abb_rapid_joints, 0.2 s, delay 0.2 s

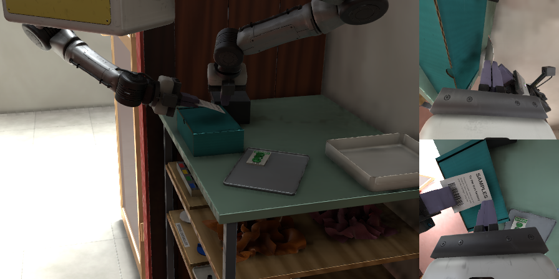R joints 74 38 -120 125 21 -57 -101, 386 -100 139, 41 28 -87, 57 -82 0, 0. L joints 44 32 -108 111 -51 -49 12, 371 -12 117, 68 -69 -26, 18 -19 97, 0. Torso joints 478. Base. Camera -815 -748 563, 80 46 -37, 50 -86 1
T_ROB_R: MoveAbsJ [73.7,37.7,-120.5,125.3,21.4,-57.4,-100.7], vmax, fine, tool0;
T_ROB_R: g_MoveTo 0.0;
T_ROB_L: MoveAbsJ [44.4,31.9,-108.3,111.3,-50.8,-48.5,11.5], vmax, fine, tool0;
T_ROB_L: g_MoveTo 0.4;
Set_torso [477.7];
Set_base [0.0,0.0,0.0];

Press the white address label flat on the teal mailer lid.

T_ROB_R: MoveAbsJ [72.6,34.0,-119.7,119.6,22.7,-55.4,-101.1], vmax, fine, tool0;
T_ROB_R: g_MoveTo 0.1;
T_ROB_L: MoveAbsJ [41.6,30.6,-107.7,106.0,-55.4,-46.6,15.3], vmax, fine, tool0;
Set_base [-0.2,-0.1,0.0];
